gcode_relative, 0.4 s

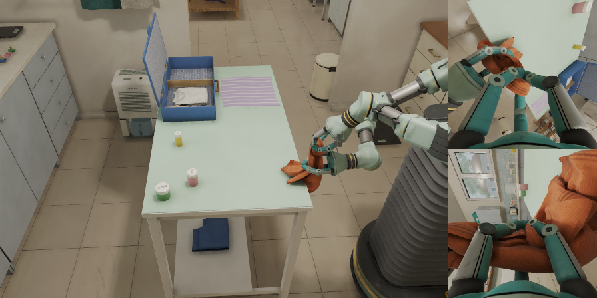R 649 1 921, 99 1 -11, -10 50 -86, 0, tips 0 -9 143, 5 0 144, -5 0 144. L 626 1 1022, 52 -19 -84, 85 23 47, 0, tips 0 7 147, 8 3 147, -1 -8 148. Base. Camera 985 952 1855, -2 -75 -66, -100 4 -1

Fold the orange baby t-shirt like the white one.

T1 G91 G1 X-10.5 Y0.3 Z-14.5 A0.0 B0.0 C0.0 S34.7
T2 G91 G1 X-10.7 Y0.1 Z-15.8 A0.0 B0.0 C0.0 S50.9
